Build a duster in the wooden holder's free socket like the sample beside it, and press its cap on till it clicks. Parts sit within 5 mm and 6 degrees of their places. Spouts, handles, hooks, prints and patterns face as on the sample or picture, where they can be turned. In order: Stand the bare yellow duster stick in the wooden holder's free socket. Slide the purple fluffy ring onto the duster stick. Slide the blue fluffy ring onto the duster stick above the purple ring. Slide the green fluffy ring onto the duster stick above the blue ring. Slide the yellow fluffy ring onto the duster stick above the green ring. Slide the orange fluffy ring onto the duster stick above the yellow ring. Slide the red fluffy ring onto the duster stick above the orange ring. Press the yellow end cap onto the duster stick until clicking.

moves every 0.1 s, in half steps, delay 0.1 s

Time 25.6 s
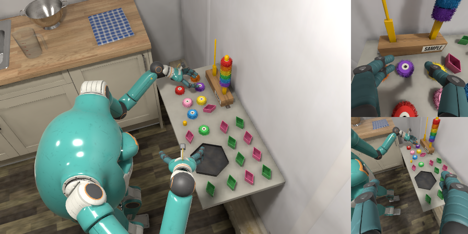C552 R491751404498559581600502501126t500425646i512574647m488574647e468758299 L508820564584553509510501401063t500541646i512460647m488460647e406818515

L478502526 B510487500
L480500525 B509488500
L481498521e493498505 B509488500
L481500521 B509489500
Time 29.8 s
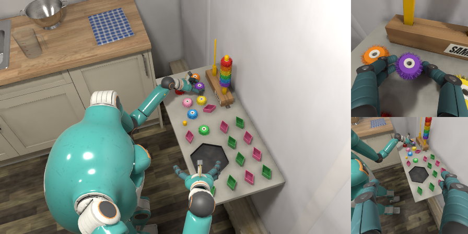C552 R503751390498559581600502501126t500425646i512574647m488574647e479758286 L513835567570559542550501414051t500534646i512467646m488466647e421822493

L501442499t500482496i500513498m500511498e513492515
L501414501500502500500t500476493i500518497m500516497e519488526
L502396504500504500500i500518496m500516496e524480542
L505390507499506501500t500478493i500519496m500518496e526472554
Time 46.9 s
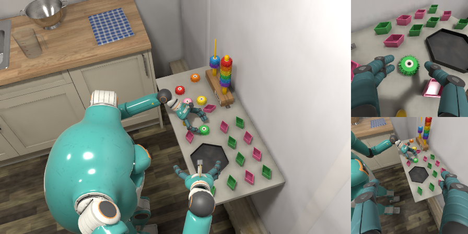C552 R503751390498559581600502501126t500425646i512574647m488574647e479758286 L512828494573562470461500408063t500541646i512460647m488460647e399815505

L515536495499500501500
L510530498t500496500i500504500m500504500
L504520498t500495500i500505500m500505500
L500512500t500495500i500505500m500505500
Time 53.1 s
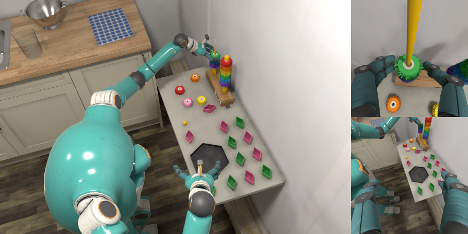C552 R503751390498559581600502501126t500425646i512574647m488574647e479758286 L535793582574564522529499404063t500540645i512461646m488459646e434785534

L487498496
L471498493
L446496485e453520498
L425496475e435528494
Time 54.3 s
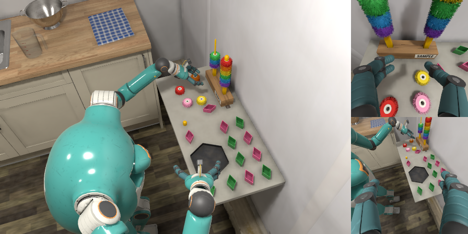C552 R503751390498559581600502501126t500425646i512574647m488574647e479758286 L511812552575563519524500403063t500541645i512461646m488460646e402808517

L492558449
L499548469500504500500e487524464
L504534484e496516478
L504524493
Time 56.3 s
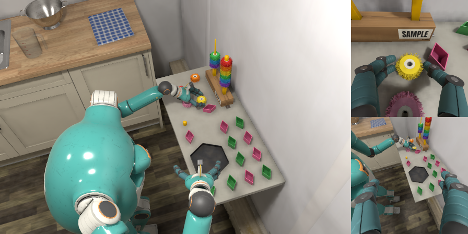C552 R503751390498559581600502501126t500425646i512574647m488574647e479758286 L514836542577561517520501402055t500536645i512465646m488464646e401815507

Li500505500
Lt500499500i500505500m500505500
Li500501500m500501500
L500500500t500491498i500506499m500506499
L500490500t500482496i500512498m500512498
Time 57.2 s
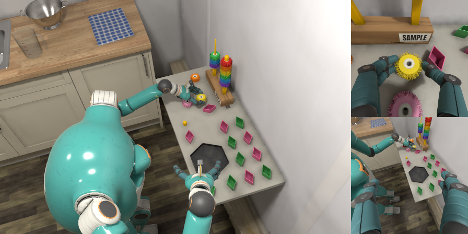C552 R503751390498559581600502501126t500425646i512574647m488574647e479758286 L514828542577561517520501402046t500532645i512468647m488467646e402813510

L506398520e529468548
L511398529500498500500e536462552
L514396535500498500500e542456555
L513404539500496500500e542454552
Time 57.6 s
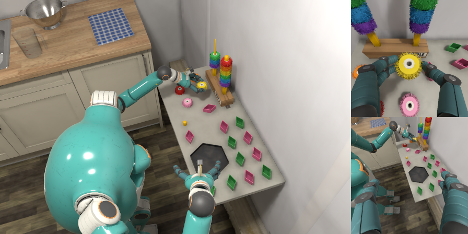C552 R503751390498559581600502501126t500425646i512574647m488574647e479758286 L516806548577561518522501402046t500531645i512469646m488467646e410805521

L514400540e543448551
L513400542500496500500e544444549
L513400542e544440546
L513402539501496501500e543436542
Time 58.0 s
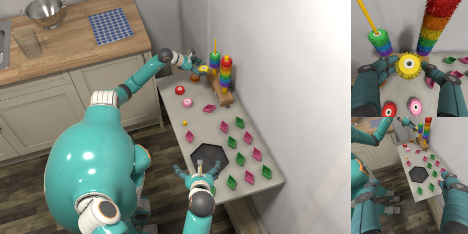C552 R503751390498559581600502501126t500425646i512574647m488574647e479758286 L519785556576561520525501403046t500531645i512469646m488467646e419794531

L514400540e541432538
L516404542500496500500e542428534
L520410546e541426530
L535424557501498499500e545428522
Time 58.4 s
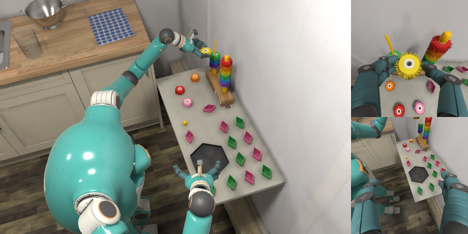C552 R503751390498559581600502501126t500425646i512574647m488574647e479758286 L522764565576562522527501404046t500531645i512469646m488467646e428778538

L548446566501498499500e549432515
L551476563e546450507
L546500551500498500500
L531514531
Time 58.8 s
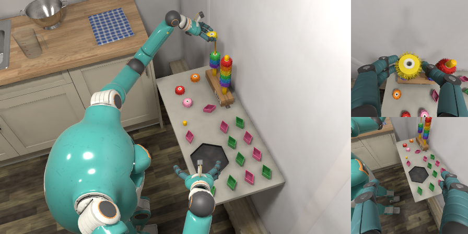C552 R503751390498559581600502501126t500425646i512574647m488574647e479758286 L532755578575562523528501404046t500531645i512469646m488467646e438766540

L515516516501498499500
L506516508
L503512503
hold
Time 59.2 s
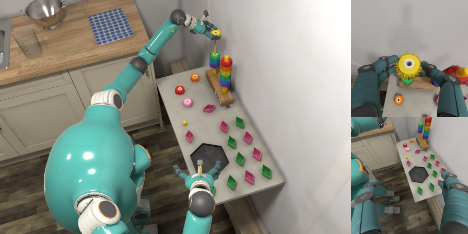C552 R503751390498559581600502501126t500425646i512574647m488574647e479758286 L535757582575561524529501404046t500531645i512469646m488467646e439767540

hold
L500502500
hold
hold
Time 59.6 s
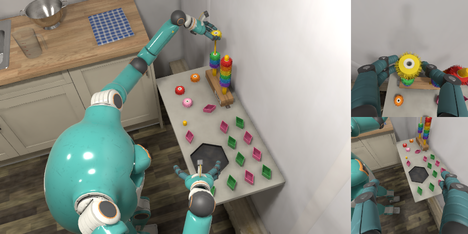C552 R503751390498559581600502501126t500425646i512574647m488574647e479758286 L535758582575561524529502404046t500531645i512469646m488467646e439767540

hold
L499506501497500503500
L499512501496500507500
L499520501
L499528501497500503500
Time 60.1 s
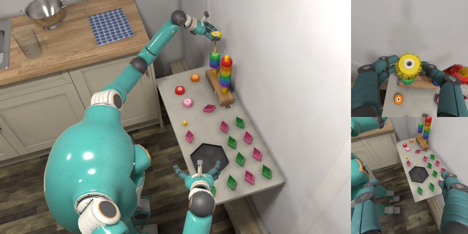C552 R503751390498559581600502501126t500425646i512574647m488574647e479758286 L535760582573564523529501404046t500531645i512469646m488467646e439767540

L499548501499500501500
L500566500e491542489
L500582500e489552485
L501582501t500483496i500514497m500513497e487548485
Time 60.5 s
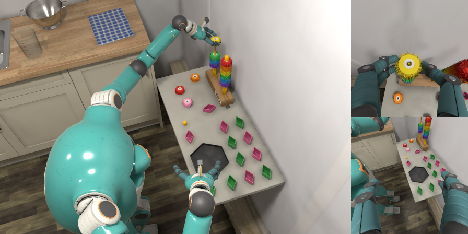C552 R503751390498559581600502501126t500425646i512574647m488574647e479758286 L535772582573565522529500404046t500531645i512469646m488467646e437775538

L500568500t500494499i500505499m500505499
L500548500t500501500i500499500m500499500
L500526500t500502500i500498500m500498500
L500516500t500503500i500497500m500497500
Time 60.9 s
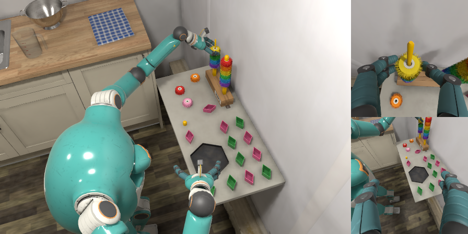C552 R503751390498559581600502501126t500425646i512574647m488574647e479758286 L535785582573565522529500404049t500533645i512467647m488466646e434780536

Lt500504500i500496500m500496500
Lt500507500i500493500m500494500
Li500495500m500496500
hold
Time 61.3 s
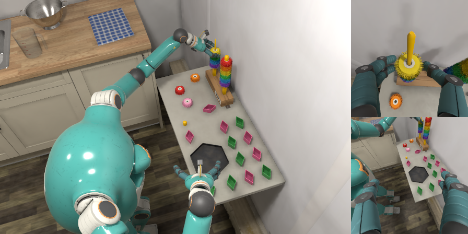C552 R503751390498559581600502501126t500425646i512574647m488574647e479758286 L535786582573565522529501404059t500538645i512462647m488462646e434781536

L499500499
L490498496i500499500
L474498493
L451496488e459518500
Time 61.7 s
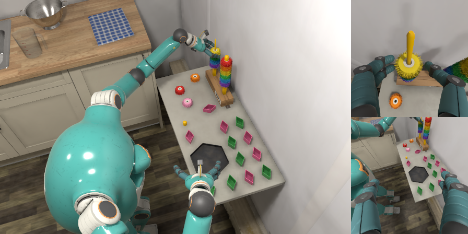C552 R503751390498559581600502501126t500425646i512574647m488574647e479758286 L533786582573565522529501404063t500541645i512461647m488460646e432782536

L433498481500498500500e440526497
L424520485501496499500e430540487
L425546493501492496500e427552476
L436572504501490496500e434558466
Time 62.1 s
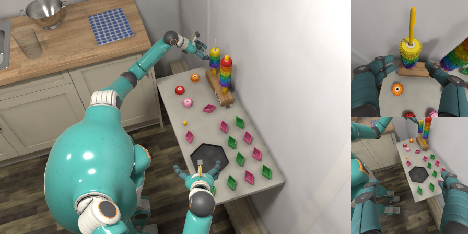C552 R503751390498559581600502501126t500425646i512574647m488574647e479758286 L519788579573564524531501405063t500541645i512460647m488460646e417790533

L448584512503490494500e443556458
L457592514503490494500e453554454
L460594514503490494500e459550454
L468592514503490494500e468544455
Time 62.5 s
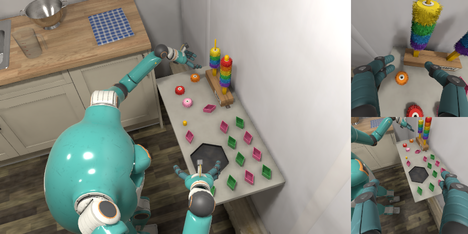C552 R503751390498559581600502501126t500425646i512574647m488574647e479758286 L508806581574560531538501408063t500541645i512460647m488460646e407802524

L476582514503490494500e480536460
L485564511503492497500e490526469
L493548507501494499500e498520479
L500530506501496499500
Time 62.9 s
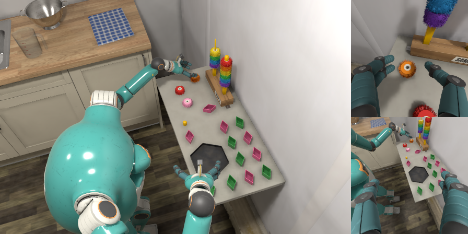C552 R503751390498559581600502501126t500425646i512574647m488574647e479758286 L503822584574557537544501410063t500541645i512460647m488460646e404808517

L503520503
L504512501500498497500
L503508500
hold
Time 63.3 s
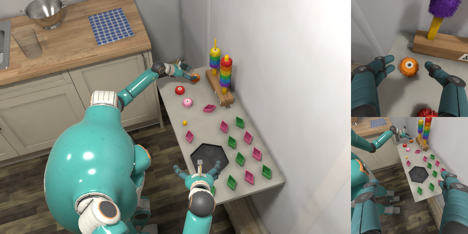C552 R503751390498559581600502501126t500425646i512574647m488574647e479758286 L504826585574556538546501411063t500541645i512460647m488460646e404809516

hold
L504508504
L509516505
L516528506
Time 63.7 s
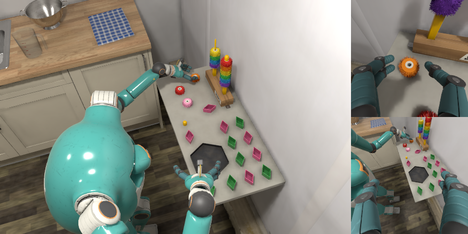C552 R503751390498559581600502501126t500425646i512574647m488574647e479758286 L505828585574556538546501411063t500541645i512460647m488460646e405809516

L517538508
L513538507
L509532502t500496500i500504500m500504500
L503522500t500495500i500505500m500505500
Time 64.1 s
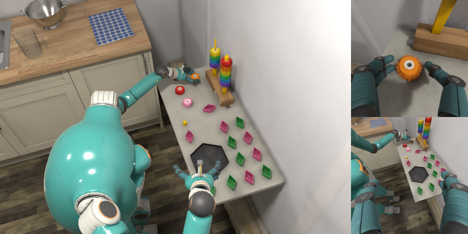C552 R503751390498559581600502501126t500425646i512574647m488574647e479758286 L507835586574556538545501411063t500541645i512461647m488461646e408810515

L500512500t500495500
L500508500t500495500i500505500m500505500
Lt500495500i500505500
L499508499499500501500t500495500i500505500m500505500
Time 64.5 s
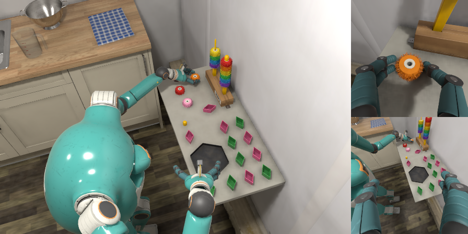C552 R503751390498559581600502501126t500425646i512574647m488574647e479758286 L507836587574555539546502411053t500535645i512466647m488463646e408810515

L500508497t500495500i500505500
Lt500501500i500499500
L500506497m500505500
L500494497t500496499i500504499m500503500
L500476497t500486497i500511498m500510499e503498503
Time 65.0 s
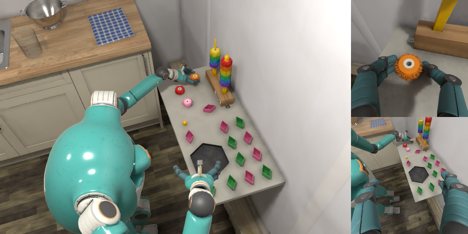C552 R503751390498559581600502501126t500425646i512574647m488574647e479758286 L507836586574555539546502411052t500534646i512466647m488464647e408810515

L500442500t500478494i500517496m500514497e502490510
L501414499t500477493i500518496m500516496e499482521
L504398498500504500500i500519495m500517496e501472531
L508392497500506500500i500519496e506466538
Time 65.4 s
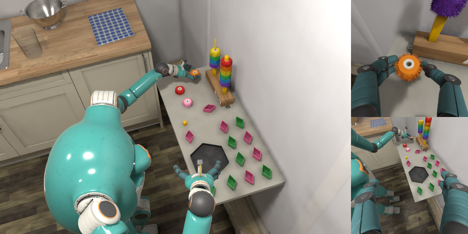C552 R503751390498559581600502501126t500425646i512574647m488574647e479758286 L508823586574556538545501411047t500531645i512468646m488466646e408807519

L515386495500506500500e513460542
L515390492500506500500e517456543
L517386494500508500500e522452544
L517386494500510500500e524446544
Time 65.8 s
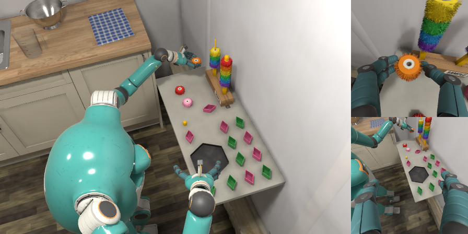C552 R503751390498559581600502501126t500425646i512574647m488574647e479758286 L511798585575556535541501409046t500531645i512468646m488466646e412797528

L517390494500510500500e527442541
L518388492500508500500e530438538
L520388494500508500500e534434537
L524390495500508500500e538430535
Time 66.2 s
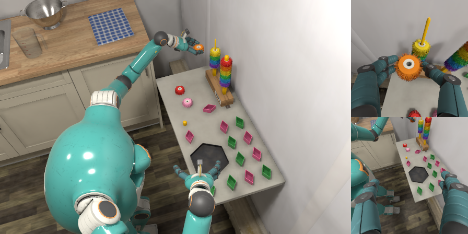C552 R503751390498559581600502501126t500425646i512574647m488574647e479758286 L515774583577556530535501406046t500531645i512468646m488466646e418784537

L544400494500508500500e549428529
L563422493500508500500e557430520
L575456496e558448508
L574490500501504499500e552470499
